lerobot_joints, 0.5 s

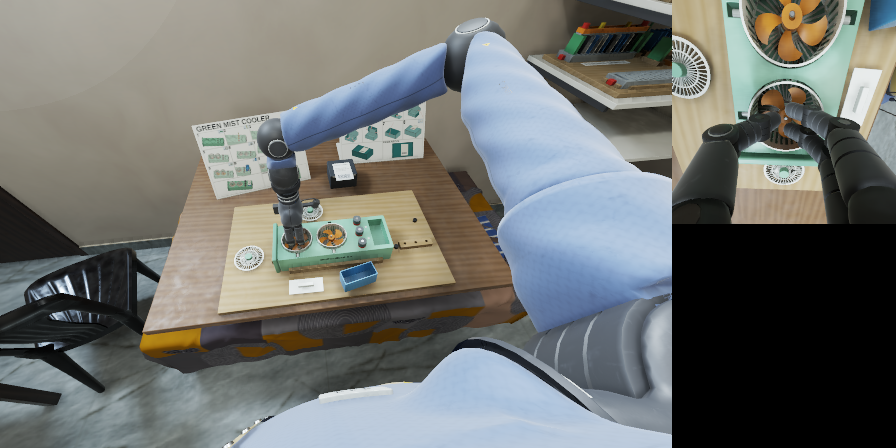R joints 95 26 -112 111 -70 -3 4, 667 -59 906, 0 0 -100, -98 18 0, 3, tips 0 -15 176, 15 11 178, -15 11 179. Torso joints 778. Base. Head -18 50. Camera 132 -28 1589, 61 -19 -77, -30 -95 0
{"j1.pos": 95.2, "j2.pos": 25.9, "j3.pos": -112.2, "j4.pos": 110.8, "j5.pos": -69.9, "j6.pos": -2.7, "j7.pos": 4.1, "grip.pos": 2, "thumb_x.pos": 0.0, "thumb_y.pos": -15.4, "thumb_z.pos": 176.3, "index_x.pos": 15.2, "index_y.pos": 10.6, "index_z.pos": 178.1, "middle_x.pos": -15.2, "middle_y.pos": 10.5, "middle_z.pos": 178.6, "t1.pos": 777.8, "forward.pos": 0.0, "left.pos": 0.0, "turn_left.pos": 0.0, "pan.pos": -17.6, "tilt.pos": 49.7}

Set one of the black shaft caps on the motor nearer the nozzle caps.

{"j1.pos": 95.8, "j2.pos": 25.9, "j3.pos": -111.8, "j4.pos": 111.3, "j5.pos": -70.5, "j6.pos": -2.3, "j7.pos": 4.6, "grip.pos": 3, "thumb_x.pos": 0.0, "thumb_y.pos": -15.4, "thumb_z.pos": 175.7, "index_x.pos": 15.2, "index_y.pos": 10.6, "index_z.pos": 178.1, "middle_x.pos": -15.2, "middle_y.pos": 10.8, "middle_z.pos": 178.1, "t1.pos": 778.1, "forward.pos": 0.0, "left.pos": 0.1, "turn_left.pos": 0.0, "pan.pos": -17.7, "tilt.pos": 49.7}
